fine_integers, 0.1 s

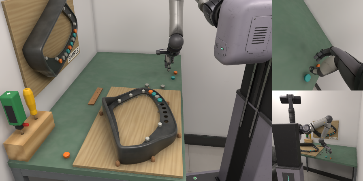R 190 -406 56, 1 0 -100, -10 -100 0, 27, tips 13 20 104, 20 59 106, 6 59 106, -8 34 55. Base. Camera 516 745 583, -11 -86 -49, -99 14 -1
19017,-40581,5583,-31375,1522,-93,2666,1292,1959,10395,2004,5893,10552,567,5878,10565,-819,3398,5503,0,0,0

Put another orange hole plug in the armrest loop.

17037,-41613,5516,-31032,4791,42,2706,1275,1958,10390,2001,5899,10550,571,5879,10567,-817,3374,5440,-14,-1,-5
